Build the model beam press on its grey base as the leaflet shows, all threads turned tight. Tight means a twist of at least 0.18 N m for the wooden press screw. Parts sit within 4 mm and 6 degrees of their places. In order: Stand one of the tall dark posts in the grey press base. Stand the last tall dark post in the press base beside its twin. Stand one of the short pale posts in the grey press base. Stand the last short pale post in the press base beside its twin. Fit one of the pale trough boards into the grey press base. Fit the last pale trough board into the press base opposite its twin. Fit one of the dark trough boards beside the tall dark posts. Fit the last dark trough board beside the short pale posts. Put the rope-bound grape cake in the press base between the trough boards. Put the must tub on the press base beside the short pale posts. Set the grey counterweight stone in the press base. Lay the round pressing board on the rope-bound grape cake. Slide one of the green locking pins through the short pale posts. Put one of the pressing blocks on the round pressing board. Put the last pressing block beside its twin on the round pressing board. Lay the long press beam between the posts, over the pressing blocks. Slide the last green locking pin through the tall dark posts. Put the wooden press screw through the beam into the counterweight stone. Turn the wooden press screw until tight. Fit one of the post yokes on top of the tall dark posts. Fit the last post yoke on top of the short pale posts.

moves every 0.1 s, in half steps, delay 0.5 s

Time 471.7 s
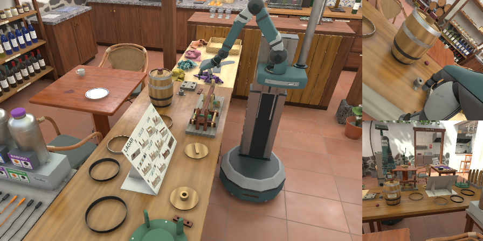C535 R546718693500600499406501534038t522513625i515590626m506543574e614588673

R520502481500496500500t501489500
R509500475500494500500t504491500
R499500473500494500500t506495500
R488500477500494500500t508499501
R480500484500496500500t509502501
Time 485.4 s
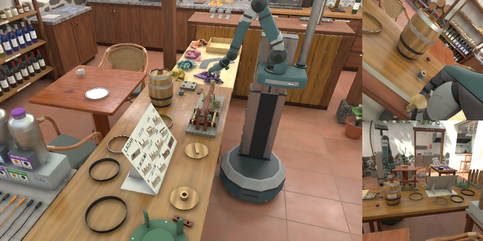C535 R560720687500600500406500533015t515526624i515568625m506543569e618585672

hold
hold
Rm500501499
hold
hold
hold
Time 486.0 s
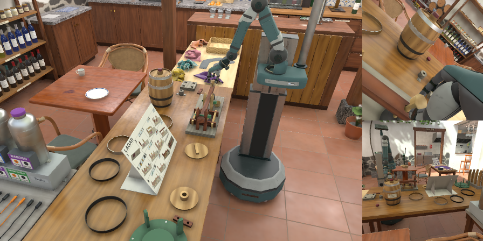C535 R560720687500600500406500533015t515526624i515568625m506544564e618585672

Rt500508498i501492498m500500501
Rt500498500i500502500m500500502
Rt499495500i500505500m500500503
Rt494496500i506503500
Rt487500500i512499500m500500502
Rt484506500i516494500m500500502
Rt486508500i513492500
Rt495509500i505492499m500500502
Rt504511499i497490498
Rt509513499i493488497
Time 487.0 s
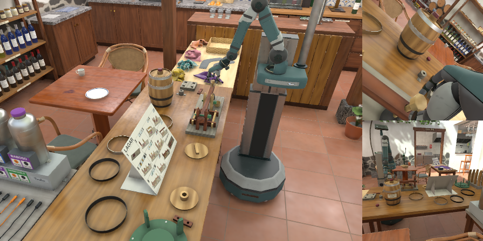C535 R560720687500600500406500533021t509522624i521571625m506544566e618585672

Rt510507500i494491498
Rt510506500
Rt511506499i494493497m500500501
Rt511506499i493493497
Rt512507498i492493497
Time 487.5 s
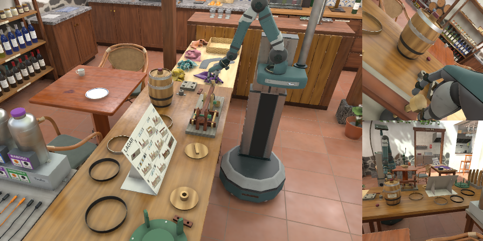C535 R560720687500600500406500533004t499533624i531561625m506544569e618585672

Rt513508498i493492497
Rt513509497i493491497
Rt513510497i494490497
Rt512511497
Rt507499500i496501500
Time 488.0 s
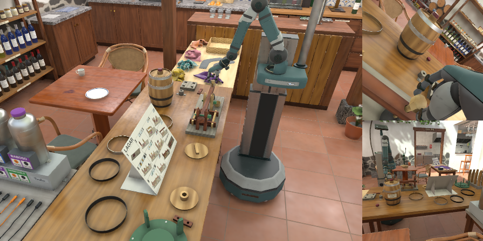C535 R560720687499600500406500533010t503529624i525564625m506544570e618585672

Rt505497500i498504500
Rt503496500i498505500
Rt498497500i503503500
Rt490499500i509500500
Rt484504500i515495500
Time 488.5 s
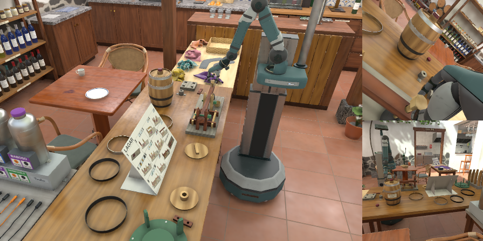C535 R560720687500600500405500533015t512526624i516567626m506544570e618585672

Rt484508500i515492500
Rt491509500i508492499
Rt501511499i500491498
Rt508512499i494489497
Rt509511499i493489497
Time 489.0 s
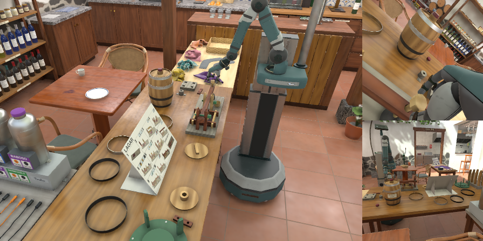C535 R560720687500600500406500533020t505523625i525570626m506544570e618585672

Rt510506500i494492498
Rt510506500
R500500500t512506499i494493497
Rt513506499i493493497
Rt515506498i493493497
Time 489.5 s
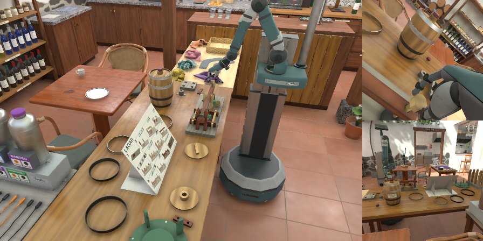C535 R560720687500600500406500533004t499534624i530561625m506544570e618585672

Rt516507498i493493497
Rt517508498i493492497
Ri493491497
Rt509511497
Rt504498500i496503500
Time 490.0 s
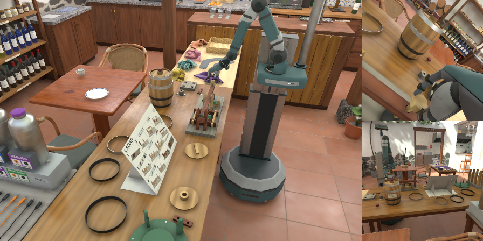C535 R560720687500600500405500532008t501530624i525563625m506544570e618585672

Rt503495500i498506500
Rt501496500i501505500
Rt494498500i507502500
Rt487503500i513497500
Rt483507500i515493500
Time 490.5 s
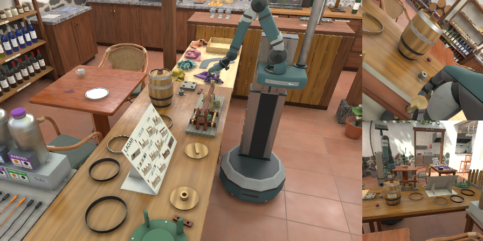C535 R559720687500600500405500532016t513525624i515567625m506544570e618585671

Rt488509500i511492500
Rt497509499i503491499
Rt505511499i496489498
Rt509512499i493488497
Rt510507500i494492498
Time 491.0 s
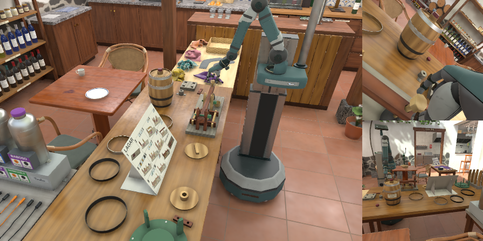C535 R560720687500600500406500533017t502524625i528569625m506544570e618585672

hold
Rt511506499i494493497
Rt512506499i493493497
Rt514506499i493493497
Rt515507498i493493497
Rt516508498i493492497
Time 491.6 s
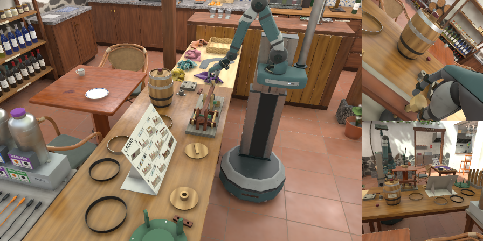C535 R560720687500600500406500533005t500533624i529561625m506544570e618585672

Rt514510497i493491497
Rt511511497
Rt505510497i497491497
Rt503504499i498497499
Rt503497500i498504500
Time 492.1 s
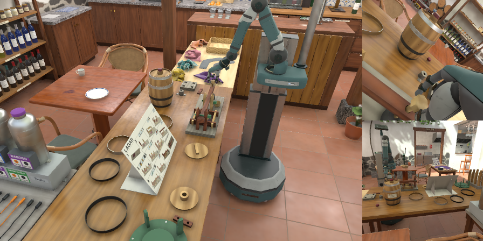C535 R560720686500600500405500532012t507527624i522565625m506544570e618585671

Rt503495500i499505500
Rt502496500
hold
hold
hold
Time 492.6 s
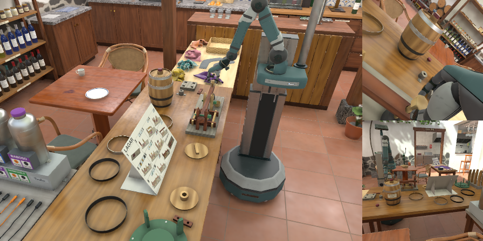C535 R560720687500600500405500532017t513525624i515568625m506544570e618585672

Rm500500501
Rm500499504
hold
Rt500495500i500505500m500500503
hold
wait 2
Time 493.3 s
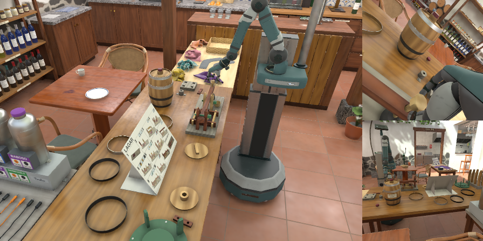C535 R560720687500600500406500533022t515521624i515572625m506544571e618585672

R500500500502498498500
R498500500507488497500
R496500497513478496500
R498500498517474495500
R500500498517474497500
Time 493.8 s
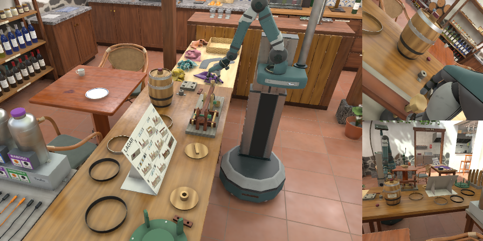C535 R560720687500600500406500533029t515517624i515577625m506544574e618585672

R501500496516476499500
R501500496516476499500
R501500496516476499500
R501502494518476499500
R501502494518474501500
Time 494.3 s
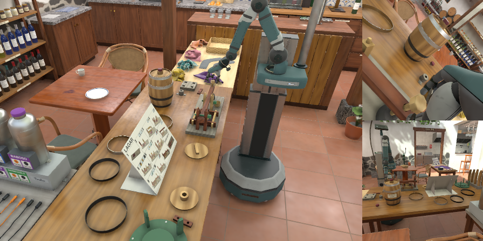C535 R560720688502599512401500515029t515516624i515577625m506544574e618585671

R501502496518476501500
R500500498512486500500
hold
R500500500500500500500
hold
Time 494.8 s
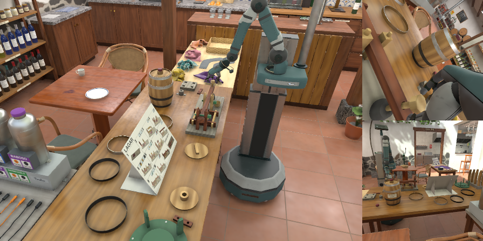C535 R560720687498596529400500492029t515516624i515577625m506544574e617585670

Rt500506500i500495500
hold
Rt500505500i500495500
Rt500504500i500495500
Rt500503500i500495500
Rt500503500i500495500
Rt500499500i500495500
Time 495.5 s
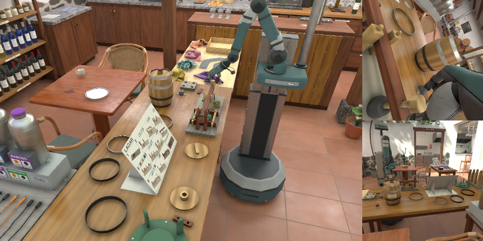C535 R560720687495594533401500485025t515519624i515575625m506544574e616585670

Ri500497500
Rt501512498i502488497m500500499
Rt502525493i504477492m500500497
R502500500498502500500t503533488i506469486
R500500500490512500500i505469486m500500497
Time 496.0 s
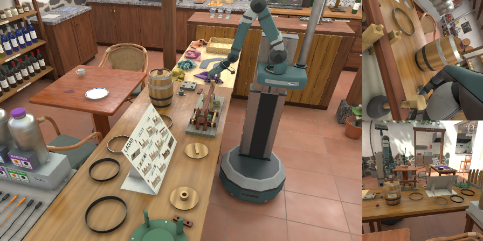C535 R560720687495594533401500486018t515523624i515568626m506544574e616585670

R500498502482522499500t503532488i506468486m500500497
R499498504478528498500m500500497
R499498504478530500500m500500497
R501498506479530502500
R501498506481528503500t509533487m500500497
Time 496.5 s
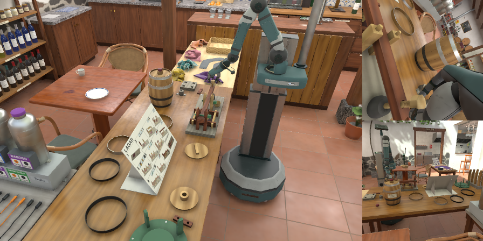C535 R560720687497595530401500490014t514526624i515565625m507544571e616585670

R501498506481528503500
R503498507481528503500t512533487m500500497
R503500507489518502500
hold
Rt514533487m500501499
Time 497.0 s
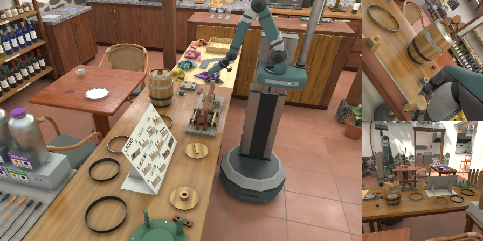C535 R559720687501599511401500516014t509526624i516565625m507544566e617585671

hold
Rt512525492i503476491
Rt504509499i500492498
R502500502t499499500i499501500m500499501
Rt499497500i499503500
R502500502t500495500i500504500
Rt504489500i499511500m500499505
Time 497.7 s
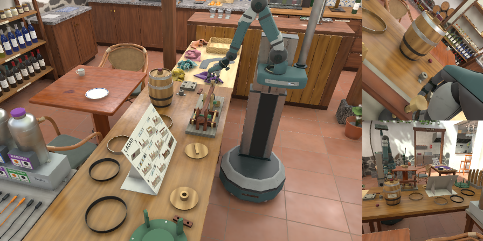C535 R559720687500600503404500528014t509526624i517565625m507545563e617585671

Rt505492500i498511499m500500506
Rt505496500i499506500m500500506
Ri499501500m500500505
Rt502501500m500500504
Ri500499500
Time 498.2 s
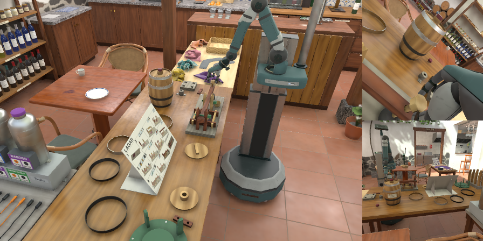C535 R560720687501600503404500528020t508522624i517570626m507544564e618585672

R500500498507490497500
R499500496513480496500m500500501
R499500496517476497500
R501500496519474497500
R501500496519474497500
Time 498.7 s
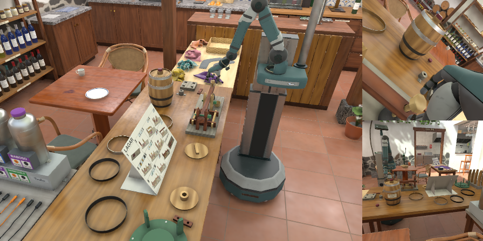C535 R560720688501600503404500529030t514516624i515578625m507543573e618585672

R499500496518474499500
R501500496518476499500
R501500496516478501500
R501500496510486500500
hold
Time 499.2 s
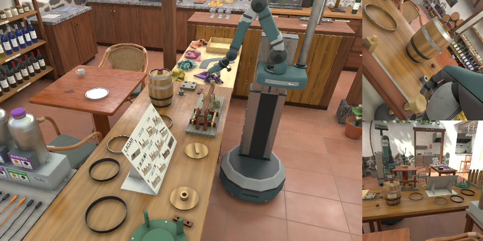C535 R560720687501599516400500509029t515516624i515578625m507544574e617585671

hold
Rt501504500i500495500
hold
Rt500504500i499495500
Rt500503500i500495500
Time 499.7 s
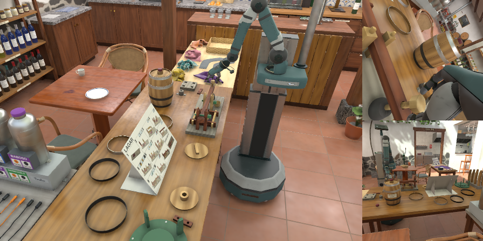C535 R560720687498596529400500491029t515516624i515577625m507544574e617585670

Rt500503500i500495500
Rt500503500i500494500
Rt500503500i500495500
Rt500504500i500497500
Rt499500500
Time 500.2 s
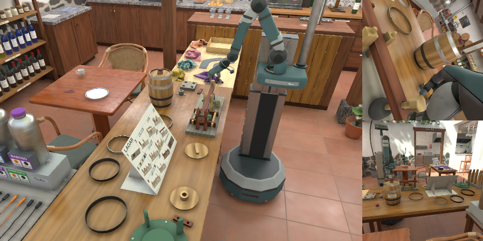C535 R559720687498596529400500491023t515520624i515572626m507544574e617585670

Rt501512498i502486496m500500499
Rt502524493i504474490m500500497
Rt503532488i506467485
R502500500500502500500m500500497
R502500502492512501500t503532488i506467485m500500497
R499500504484522501500m500500497
R499500504480528500500m500500497
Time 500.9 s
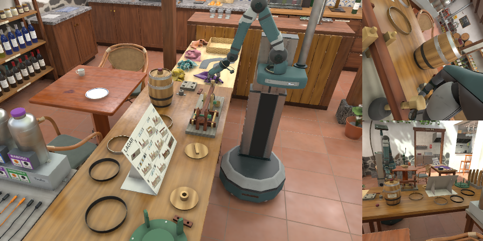C535 R559720687498596529400500491014t515525624i515565625m507544572e617585670

R501500504478530500500
R501500504479530502500t506532488m500500497
R501500506481528503500
R503500507481528503500t510532488m500500497
R503500507483528505500
R503500505489518504500
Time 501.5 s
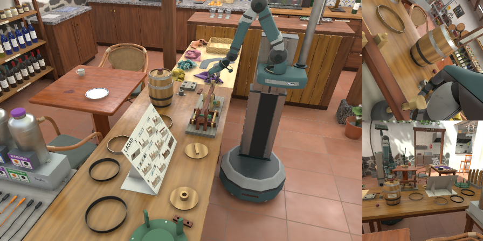C535 R559720687501599517400500508014t512526624i517565625m507544568e617585671

Rt514532488m500501499
hold
Rt516532488i503468486
Rt513524493i502475491
Rt505509499i500491498
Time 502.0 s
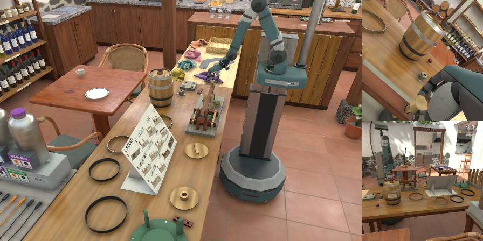C535 R559720687499600500405499532013t508526623i518564625m507544564e618585672

Rt499499500i499501500
Rt499497500i499503500
Rt500495499i500504499
Rt504489500i499511499m500499505
Rt506492500i498512499m500498507
Rt506496501i498507500m500499507
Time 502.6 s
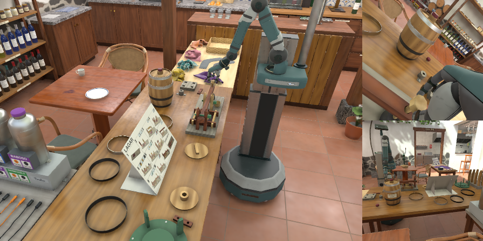C535 R559720687499600499406499533015t508525624i518566626m507545563e618585672

R500500502500498498500i498501500m499500506
R500500500507490497500
R498500498513480496500t501501500
R499500496515476497500i500499500m500500501
R499500496517476497500
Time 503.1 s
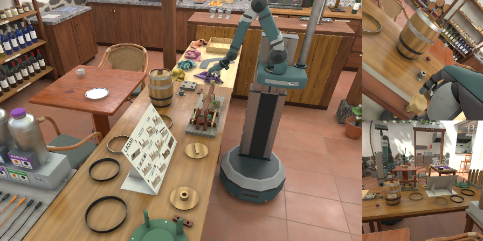C535 R560720687499600499406500534030t513516624i516579625m507543570e618585672

R501500496517476497500
R501500496517476497500
R499500496516476499500
R499500496516478499500
R501500496510486500500
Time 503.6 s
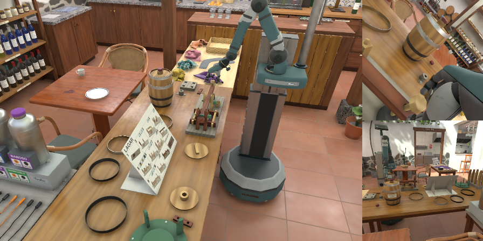C535 R560720687502599510402500518029t515516624i515577625m506543574e617585671

hold
hold
hold
R500484500
R500466500
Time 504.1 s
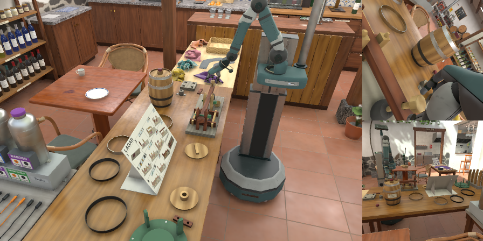C535 R559720687499597524400500498029t515516624i515577625m506543574e617585670

R502458500
R502462500
R500478500
hold
hold
hold
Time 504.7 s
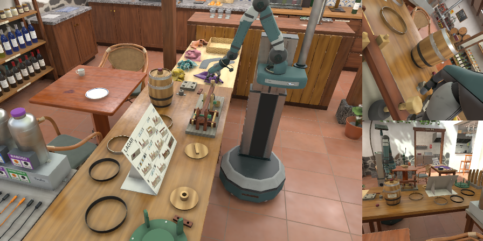C535 R560715687499597524400500497029t515516624i515577625m506543574e623582668

hold
R485480495498500500500t501505500i500496500
R463464489496502501500
R439470477491502504500t501500500i500499500
R417484465487504504500t501507499i501492499m500500499
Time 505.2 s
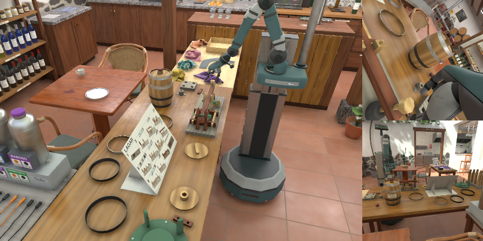C535 R560711687499597524400500498029t515516624i515577625m506543574e626580667

R406492457485504503500t500501500i500498500m500500501
R407496455485504503500t500509499i500492499m500500499
R419496455487504506500t499499501i499502501m500500501
R434496458489504504500
R464498473493502503500
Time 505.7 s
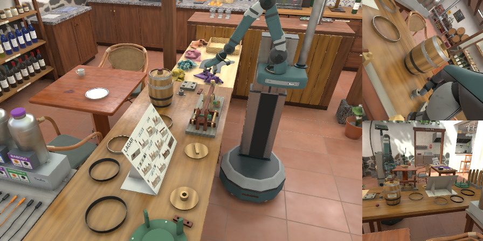C535 R547706682498598518400498499023t516520624i516573625m506543573e625581666

R488500490t500498500i500501500
hold
hold
B500500499
B503500492
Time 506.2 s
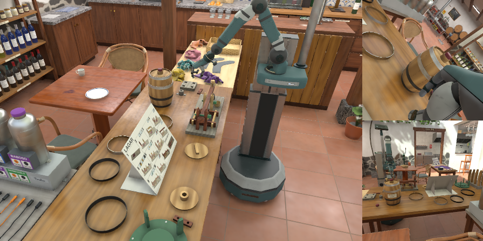C535 R528705672496600508400496503020t515522625i515572626m506543574e615585664

B508500480
B513500465
R500500498 B517499452
R500500502 B522499441
B525498434
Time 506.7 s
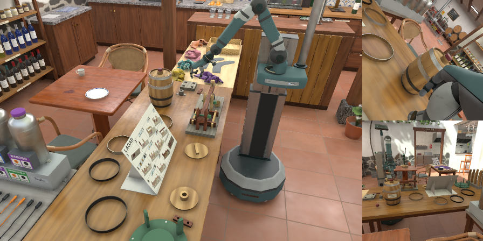C535 R528705672495600508400495504021t515521624i515572626m506543574e615586663

B527498429
B527498427
R500500502 B527498428
B526498432
B524499439
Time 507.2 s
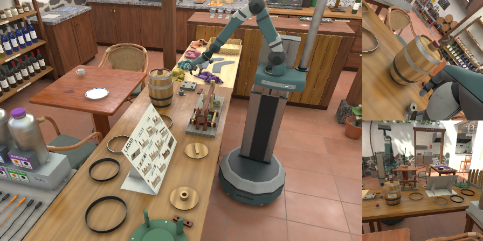C535 R527705688497600509403495522021t515521624i515572626m506543574e611586663

B520499448
B516499458
B511499470
R499500498 B505500486
B499500497
